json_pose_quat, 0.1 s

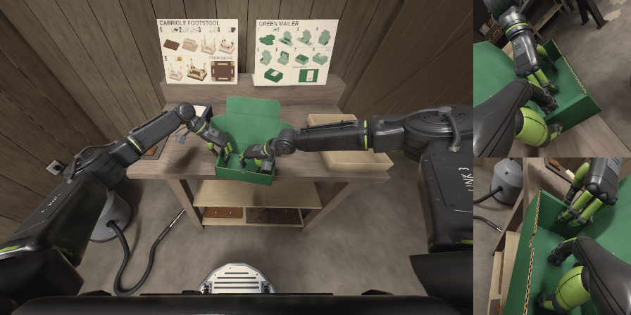R 506 -63 877, 2 -1 -100, 53 85 0, 53, tips 15 13 124, 23 81 125, 6 82 125, -10 40 66, -21 39 60. L 542 65 914, 0 -8 -100, 16 98 -8, 13, tips 16 -35 123, 23 -62 125, 7 -63 125, -10 -41 61, -22 -40 55. Base. Head 0 49. Camera 99 -1 1410, 66 0 -75, 0 -100 0
{"right": {"position": [0.506, -0.063, 0.877], "rotation": [0.009, 0.274, 0.962, -0.001], "gripper": 0.053, "thumb": [0.015, 0.013, 0.124], "index": [0.023, 0.081, 0.125], "middle": [0.006, 0.082, 0.125], "ring": [-0.010, 0.040, 0.066], "little": [-0.021, 0.039, 0.060]}, "left": {"position": [0.542, 0.065, 0.914], "rotation": [0.004, 0.081, 0.996, -0.039], "gripper": 0.013, "thumb": [0.016, -0.035, 0.123], "index": [0.023, -0.062, 0.125], "middle": [0.007, -0.063, 0.125], "ring": [-0.010, -0.041, 0.061], "little": [-0.022, -0.040, 0.055]}, "base": [0.000, 0.000, 0.000], "head": [-0.002, 0.851]}

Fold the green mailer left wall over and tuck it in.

{"right": {"position": [0.505, -0.063, 0.866], "rotation": [0.009, 0.275, 0.961, 0.000], "gripper": 0.039, "thumb": [0.017, 0.020, 0.124], "index": [0.023, 0.088, 0.125], "little": [-0.021, 0.039, 0.059]}, "left": {"position": [0.543, 0.066, 0.914], "rotation": [-0.002, 0.081, 0.994, -0.079], "gripper": 0.000, "thumb": [0.018, -0.055, 0.116], "index": [0.023, -0.052, 0.122], "middle": [0.006, -0.054, 0.122], "ring": [-0.011, -0.042, 0.060], "little": [-0.021, -0.041, 0.055]}, "head": [0.000, 0.848]}
